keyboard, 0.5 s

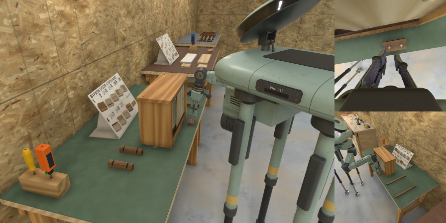R 152 635 1269, -12 99 6, 44 0 90, 20. Base. Camera 731, -1 45 89, 100 2 0

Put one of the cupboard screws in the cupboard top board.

> a17 f27 w6
